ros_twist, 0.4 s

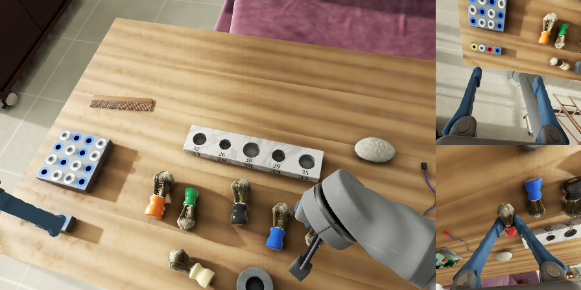R 440 -422 59, 16 -12 -98, 60 80 0, 22. L 518 81 223, 0 0 -100, -46 -89 0, 124. Camera 298 -256 718, 48 0 -88, -18 -98 -10

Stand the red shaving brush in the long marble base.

right_twist: {linear: {x: 0.048, y: 0.030, z: 0.048}, angular: {x: 0.52, y: -0.18, z: -0.42}}
right_gripper: {position: 0.000}
left_twist: {linear: {x: 0.000, y: 0.000, z: 0.000}, angular: {x: 0.00, y: 0.00, z: 0.00}}
left_gripper: {position: 0.124}
